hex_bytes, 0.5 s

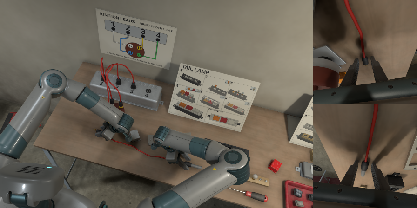R 265 1204 486, 55 82 -14, 25 0 97, 41. L -183 1203 645, -51 82 26, -46 0 -89, 37. Base. Camera 1221, 8 82 57, 100 -9 0

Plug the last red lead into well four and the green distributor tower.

803801803800800800FC38038017FD800800800F45800800800
